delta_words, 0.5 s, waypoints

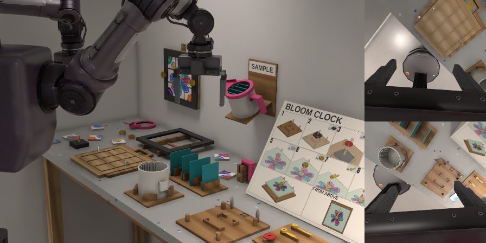R 46 347 1388, 0 100 0, 98 0 -21, 110. L -350 383 1683, 0 100 0, 98 0 -22, 110. Base. Camera 652, 0 28 96, 100 0 0

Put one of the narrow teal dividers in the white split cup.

R down 37 near 1 tipaway 0 L down 37 tipaway 0 B501500500
